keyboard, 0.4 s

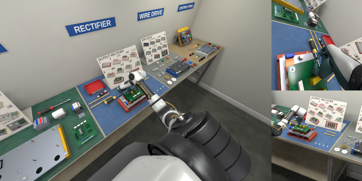R -92 619 515, -8 100 0, -99 -8 7, 7, tips 18 30 106, 18 61 108, 6 45 63, -10 42 56, -22 42 51. Base. Head -39 48. Camera 698, 0 75 67, 100 0 0

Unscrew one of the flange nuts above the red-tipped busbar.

> d3 r2 e40 thumb 0 2 0 index 0 2 0 middle 0 -1 6 ring 0 -2 4 little 0 -1 3
